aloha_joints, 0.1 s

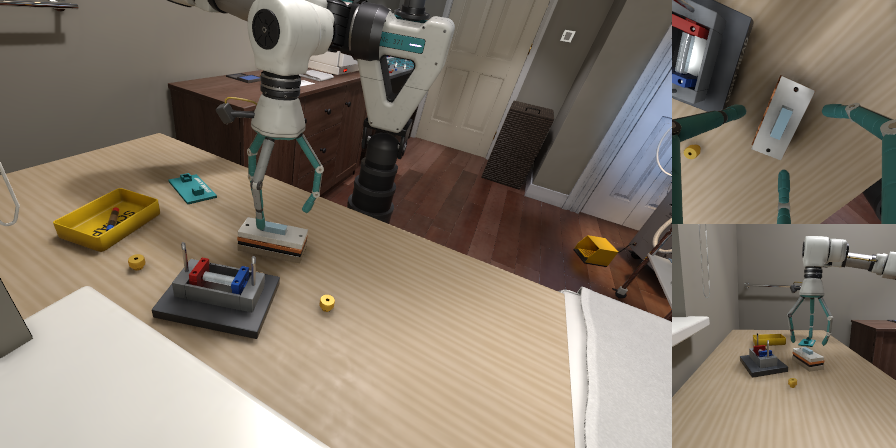R joints 110 36 -102 115 97 -82 -108, 559 -83 873, 1 0 -100, -100 -10 -1, 103, tips 0 -58 199, 50 29 200, -50 29 199. Torso joints 256. Base. Camera 1042 172 1214, -80 -22 -55, -35 93 14
[1.916, 0.627, -1.774, 2.005, 1.696, -1.431, -1.887, 0.59, 0.000, -0.058, 0.199, 0.050, 0.029, 0.200, -0.050, 0.029, 0.199, 0.256, 0.000, 0.000, 0.000]

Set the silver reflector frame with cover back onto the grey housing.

[1.898, 0.637, -1.776, 2.024, 1.675, -1.424, -1.987, 0.59, 0.000, -0.058, 0.199, 0.050, 0.029, 0.199, -0.050, 0.029, 0.199, 0.256, 0.000, 0.000, 0.000]
